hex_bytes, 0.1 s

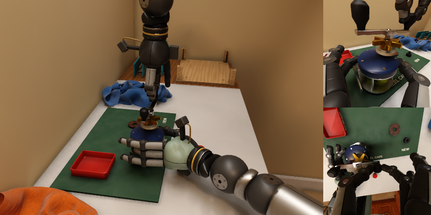R -13 283 661, -1 100 5, 21 -5 98, 14, tips 0 -16 144, 23 77 145, 0 16 146, -23 78 145. L -23 377 591, -73 8 68, 68 0 73, 80, tips 0 52 145, 23 -77 145, 0 -46 147, -23 -77 145. Base. Camera 447, 1 44 90, 100 -3 0

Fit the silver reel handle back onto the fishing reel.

7F78047FC800800800FFF8008008008008008008008008008008008008008008008008008007BF800800800800800800800800800800800800800800800
